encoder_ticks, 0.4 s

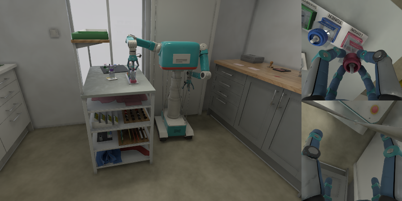R joints -34 7 -26 122 -6 -87 28, 130 -214 580, -1 0 -100, 98 -21 -1, 126, tips 0 -73 123, 72 0 123, 0 72 123, -72 0 123. L joints 91 132 93 73 72 86 76, -392 533 984, 0 0 -100, -14 -99 0, 33, tips 0 22 123, 24 0 123, 0 -24 123, -24 0 123. Torso joints 390. Base. Camera -1876 575 1356, 90 -13 -42, -13 -99 2
1665,2128,1754,3432,1978,1062,2370,126,0,-73,123,72,0,123,0,72,123,-72,0,123,3084,3548,3111,2881,2862,3028,2910,33,0,22,123,24,0,123,0,-24,123,-24,0,123,390,0,0,2048

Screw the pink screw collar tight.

1664,2128,1754,3432,1978,1062,2370,126,0,-73,123,72,0,123,0,72,123,-72,0,123,3088,3547,3106,2883,2864,3029,2991,12,0,10,118,7,0,117,0,-7,116,-8,0,116,390,0,0,2048
